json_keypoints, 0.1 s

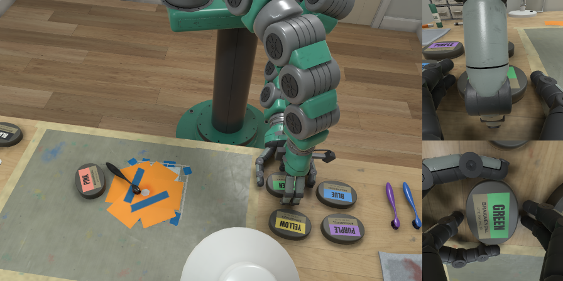R 777 -78 16, 0 0 -100, 98 -19 0, 80, tips 0 -49 145, 12 48 146, -12 47 146. L 773 -78 21, 96 -19 -22, -21 -97 -11, 105, tips 0 62 145, 12 -60 147, -12 -60 146. Camera 1202 -380 747, -62 15 -77, 19 98 5
{"right": {"points": [777.0, -77.8, 136.3, 728.2, -68.4, 16.2, 826.2, -87.0, 16.4], "thumb": [0.0, -49.2, 145.4], "index": [11.5, 47.9, 146.1], "middle": [-11.5, 47.4, 146.4]}, "left": {"points": [658.5, -55.6, 48.0, 759.9, -138.6, 14.8, 786.6, -17.6, 27.9], "thumb": [0.0, 61.7, 145.4], "index": [11.5, -60.0, 146.7], "middle": [-11.5, -60.0, 146.4]}}

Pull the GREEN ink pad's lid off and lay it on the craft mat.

{"right": {"points": [777.2, -77.9, 135.7, 727.7, -68.3, 15.7, 826.6, -87.0, 15.7], "thumb": [0.0, -49.3, 145.3], "index": [11.5, 48.6, 146.0], "middle": [-11.5, 49.4, 146.4]}, "left": {"points": [658.2, -56.1, 48.2, 760.6, -135.3, 15.3, 785.5, -21.3, 27.6], "thumb": [0.0, 53.7, 145.4], "index": [11.5, -55.0, 146.7], "middle": [-11.5, -54.0, 146.4]}}
